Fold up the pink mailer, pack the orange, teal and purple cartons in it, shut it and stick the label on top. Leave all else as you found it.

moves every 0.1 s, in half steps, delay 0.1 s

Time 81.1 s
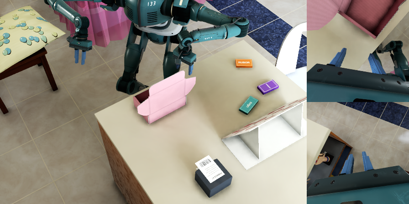C552 R388854598484587453406500534026e349804682 L528855582499600499422500563068e597810611

L605512480
L601514460
L595516448
L591518442502502499500
L590518441
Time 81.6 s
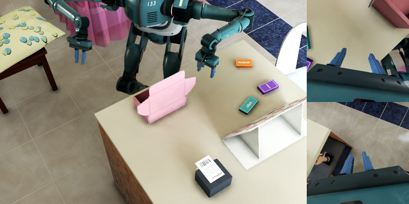C552 R388854598484587453406500534026e349804682 L557859574499600500422499563068e606813631

L590518441499502498500
L590516441
L590516441
L590518439
L588518439
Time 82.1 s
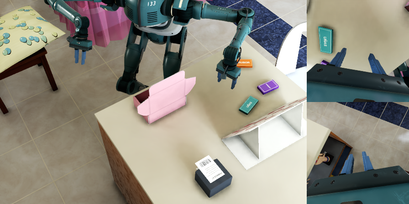C552 R388854598484587453406500534026e349804682 L579863560500600501423499564068e606813630

L588516439
L588516439
L583516443497502499500
L551510463
hold
